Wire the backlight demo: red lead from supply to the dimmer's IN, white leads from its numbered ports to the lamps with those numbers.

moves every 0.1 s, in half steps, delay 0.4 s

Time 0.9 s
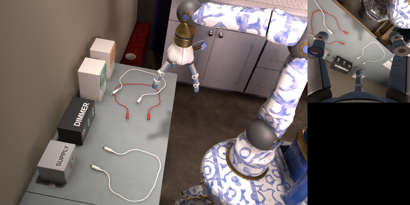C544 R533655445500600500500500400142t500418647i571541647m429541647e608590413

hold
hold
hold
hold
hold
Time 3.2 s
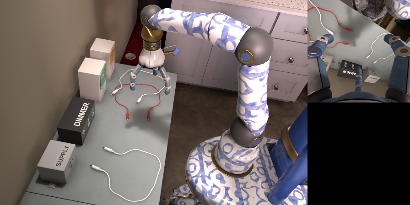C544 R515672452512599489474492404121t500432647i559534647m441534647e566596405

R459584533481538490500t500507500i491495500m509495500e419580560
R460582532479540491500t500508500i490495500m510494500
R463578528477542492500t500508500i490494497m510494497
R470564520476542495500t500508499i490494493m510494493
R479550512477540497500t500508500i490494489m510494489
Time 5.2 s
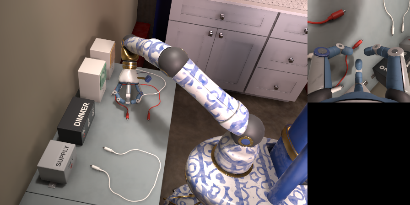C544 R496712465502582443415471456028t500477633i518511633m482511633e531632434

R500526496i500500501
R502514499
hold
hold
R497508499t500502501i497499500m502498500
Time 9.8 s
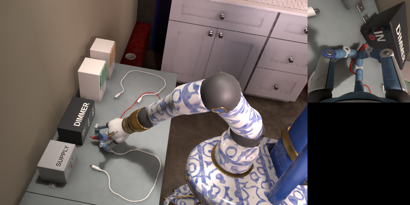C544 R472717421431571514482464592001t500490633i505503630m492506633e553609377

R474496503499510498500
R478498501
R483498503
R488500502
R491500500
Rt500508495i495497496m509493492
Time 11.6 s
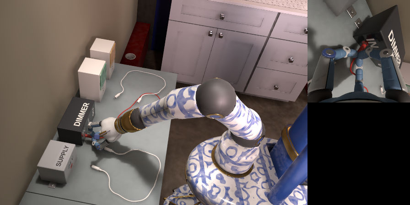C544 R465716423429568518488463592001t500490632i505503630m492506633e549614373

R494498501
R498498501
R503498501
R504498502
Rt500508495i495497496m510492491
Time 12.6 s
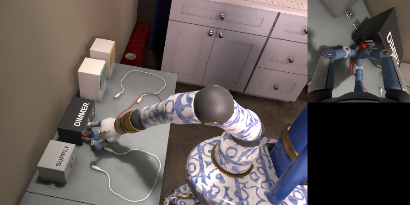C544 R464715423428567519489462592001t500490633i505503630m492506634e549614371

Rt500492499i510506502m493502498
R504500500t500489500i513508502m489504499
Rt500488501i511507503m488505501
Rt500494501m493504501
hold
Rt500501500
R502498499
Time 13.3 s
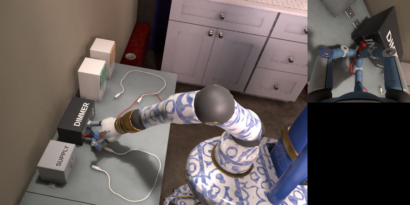C544 R465715423428567519489462592018t500482632i514508632m486508632e550614371

R504498500
R517490502500496500500
R531476506499492498500
R544470516498480497500
R551472529500462496500
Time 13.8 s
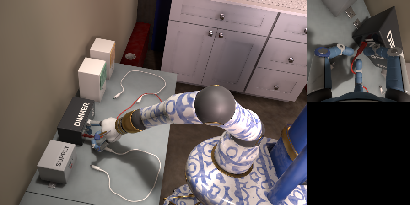C544 R465715423428567519489462592027t500479633i518510633m481511632e550614371

R557476539499450494500
R562480548498448492500
R567486556498448492500
R565490562501446493500
R565494566501448493500
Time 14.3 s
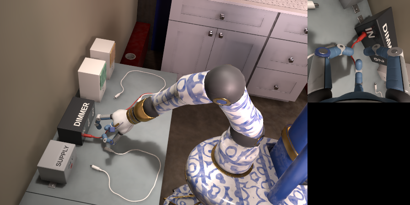C544 R477709428427569501465463586027t500479633i518510633m481511632e556604386

R567498570502448492500
R566500571502448492500
R565504569502448492500
R562506568503448494500e456544569
R559508568504448495500e460546567
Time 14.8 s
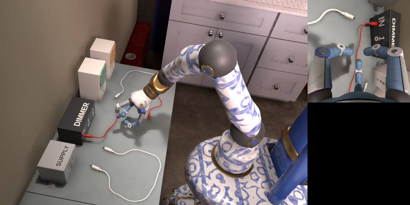C544 R495706443439573470428465560027t500479633i518510633m481511632e551604406

R554510563504446495500
R550512556506442494500
R539514545507444496500
R528512533507446496500
R517510518505454497500e481528515
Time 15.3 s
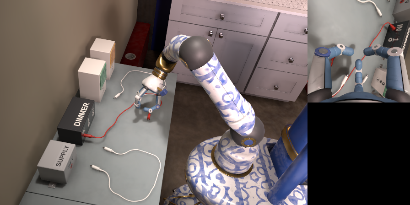C544 R512708460464578449407468518027t500479633i518510633m481511632e541614424

R508508507504464500500
R503506501504478500500
R502502499502490499500
hold
hold
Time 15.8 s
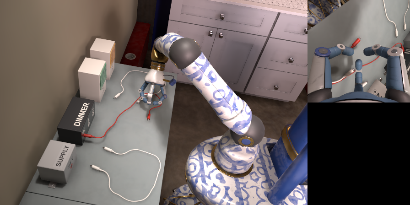C544 R520711467489581443407471476027t500479633i518510633m481511632e538621432

R499514487
R497530474
R496540472
R500542479
R500536488
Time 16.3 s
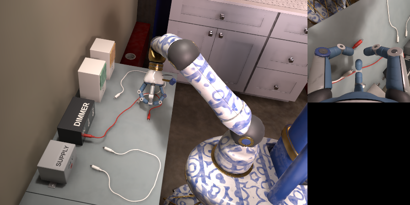C544 R520713466494582443409471469027t500479633i518510633m481511632e536622431

R500526496e488516500
R500514500
Rm500499500
hold
Rt500499501
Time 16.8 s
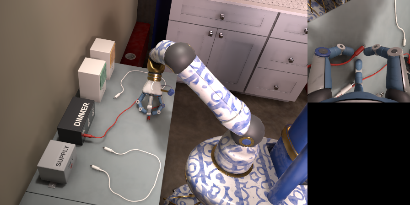C544 R520722461494582443409471469026t500479632i518510633m482511632e534625430

R499506498t500502501i498499500m501497501
R497510499t500504501i496498500m503497501
R496514498
R496514498t500504500i496497500m503496500
Rt500504501i496497500m503496500
Ri496497500m503495500
Rt500503501i495498500m502496501
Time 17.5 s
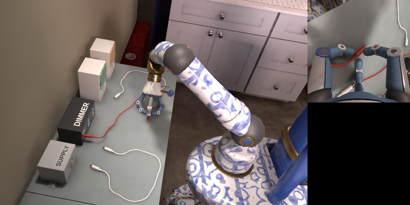C544 R520723462494583444409472469021t500482632i516509633m484511633e533626430

Rt500499501i499500500m502496501
Rm503496500
Rt500498500m503496500
R498510497t500502499i497498498m501497498
R498502497t500504498i495497496m503496496
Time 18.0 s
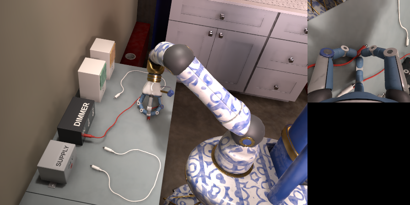C544 R519723462494583444409472469011t500487633i512508633m490508632e533626430

R498494497i495497497
R499484498i497498499
R500474500t500503498m504497497
R497468495500506500500t500504498i497498499
R493466488500514500500i496498498m505496496
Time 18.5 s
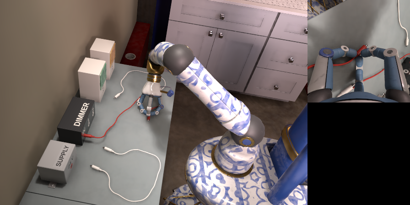C544 R519723461494582444409472469007t500488632i510506631m492506632e533626430

R487466473503530501500t500505498m506496496e518464462
R478468457508542498500i497498498m506495495
R468472440515548494500m507495495
R462476429518550492500t500506497i496498498m508494494
R457482421519550489500t500506496i495497497m509493493e552452390
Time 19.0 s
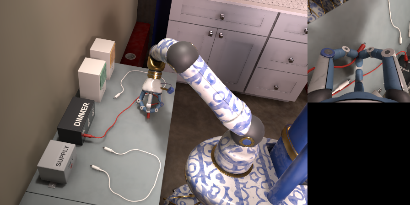C544 R518715460489582444407472476003t500489631i506503629m492506632e537619425

R453486414516548488500t500507495i494497496m510492492e551466391
R450492411513546490500t500508495e547478400
R449496410508544493500i494497496e542488412
R446498409502544499500e538494425
R445500407498544504500e536498434
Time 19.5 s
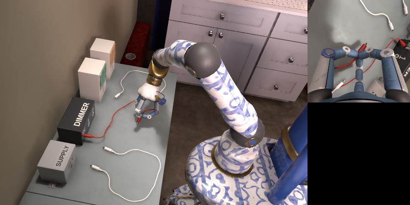C544 R507709442474590466404478516002t500490632i506503629m492506632e549606399

R446504409493544511500t500507496i494497497m510493493e533500445
R445508412490544519500t500508495i493496496m511492492
R445510416491544526500m511492491
R447512419492544527500i493496495e529508454
R449514423493546529500t500509494m512492490e523524434
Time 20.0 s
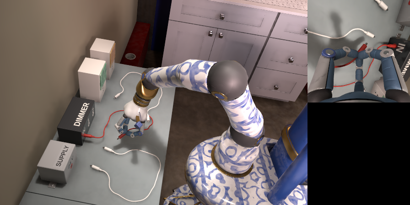C544 R494709421467592480415480549001t500490632i505503629m492506632e557604382

R451516429497546531500
R455518441500546528500
R456520451501544522500
R461522464501532513500
R467522478501518506500
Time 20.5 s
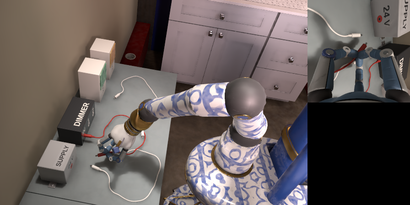C544 R477711397439579494452469582001t500490633i505503630m492506633e566609363

R479514491t500507495i494497496m510492492
R492506498t500506496i495498497m509493493
hold
R500500500
R497500499500502500500
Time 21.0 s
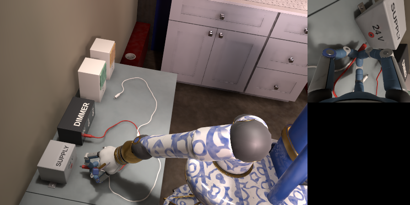C544 R467716387431571514482465592001t500490633i505503630m493506633e566620349

R487496498500508500500
R477492499500512500500
R475492500
R480496502
R487500501
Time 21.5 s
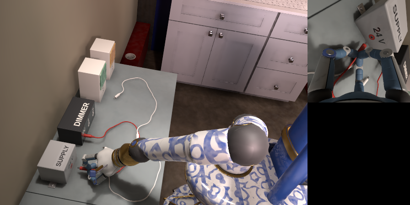C544 R466717387431571515483464592001t500490633i505503630m493506633e565620350

R489500501
hold
Rt500507495i494497496m510493492
R497500502t500508494m511492491
Rt500509494i492496495m512491490
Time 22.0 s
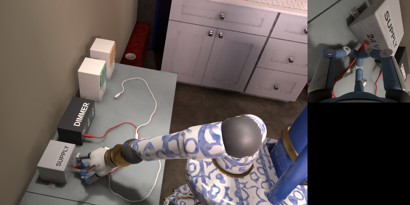C544 R461716387432571518487464593001t500490633i505503630m492506633e562619353

hold
hold
hold
R493502504502502503500
R490502506501502506500
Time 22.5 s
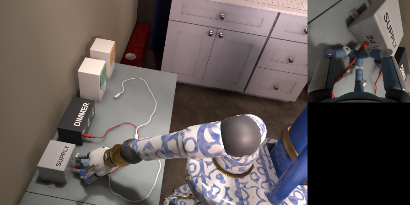C544 R461715387432571518487464593001t500490633i505503630m492506633e562619353

R485502506501500506500
R483502507501500506500
R481500506501500506500
R480502505
R481502506
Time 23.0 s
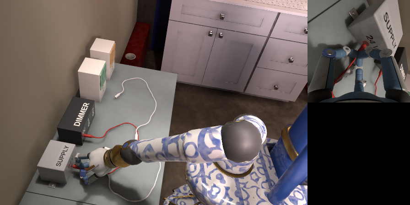C544 R460716388430569518489464592001t500490633i505503630m492506634e563623349

hold
R493500504
R498500504
R501500502
R504500500
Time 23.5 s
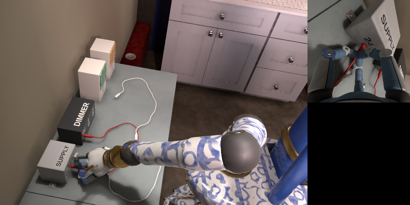C544 R459716388428567519489463592001t500490632i505502630m492506634e562626347

hold
R503500501t500507496i496498497m509493493
Rt500508495i494497496m510492491
Rt500509494i493496495m512492490
hold
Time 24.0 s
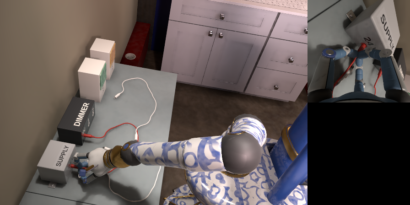C544 R459716388428567519489463592001t500490633i505502630m492506634e563626346

R503498501t500504496i497499497m507494493
Rt500495498i506504500m497500496
Rt500489500i513508501m490504498
Rt500488501i513508502m488505499
R502500499t500492500
Rt500497500m495502501
Ri501501501
hold
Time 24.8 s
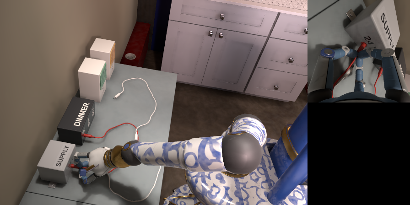C544 R459715388428567519490463592014t500483632i512507631m488507631e564625346

R504498500
R510494501
R523482512499496498500
R533472530499490498500
R537470557500478496500e500458537
R536474580501466493500e476456559
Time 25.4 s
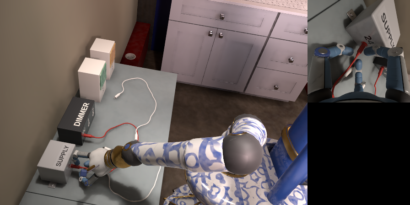C544 R460715388428567519489463592027t500478633i518511633m481511632e565625346

R533480599498464492500
R532486606498466492500
R528490610499468494500
R525492612499470494500
R523494613499472494500
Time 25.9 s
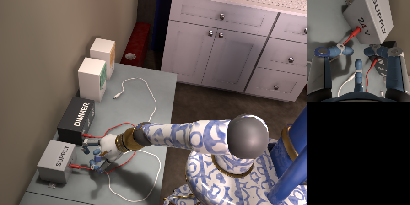C544 R469709401428569505471463588027t500478633i518511633m481510633e562615357

R522496616500472496500e429514593
R521498617502474495500e430526595
R518502616502474495500e436530603
R518502616502474495500e445536609
R517502619502472496500e453542612
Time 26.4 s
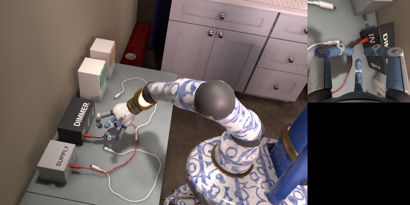C544 R476707427433573487448465578027t500478633i518511633m481510633e548613377

R516504617502472496500e462548616
R515506616502472496500e472552617
R514508614502468496500e482558618
R512508610504466495500e492562620
R511510600505464497500e503562611
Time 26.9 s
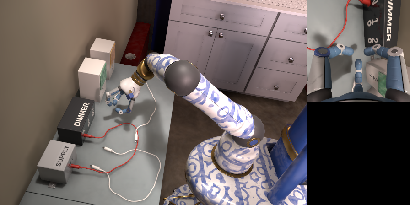C544 R482707461443576471426467559027t500478633i518511633m481510633e530624411

R507510581505462497500e511560597
R502510552505466497500e510550570
R499508523506472499500
R498504508504484500500
hold
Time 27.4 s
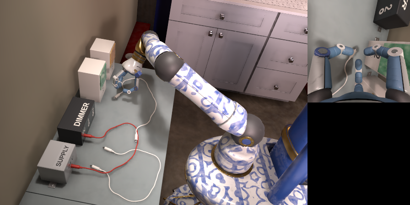C544 R487710489459580457410470532027t500478633i518511633m481510633e529641441

hold
hold
hold
hold
R493514488
